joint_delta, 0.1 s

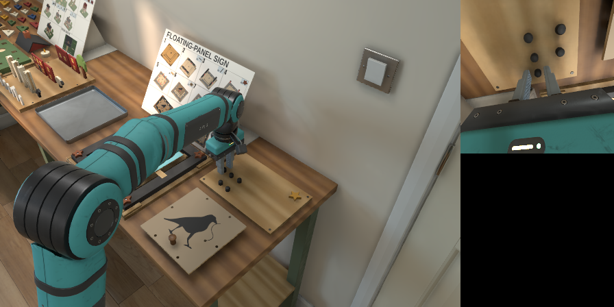R joints 48 13 97 0 69 -69, 534 -531 832, 0 0 -100, -35 94 0, 26. Base. Camera -246 -197 1642, 68 -31 -67, -41 -91 0

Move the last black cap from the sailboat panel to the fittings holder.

R497491484500525503500 B500500500
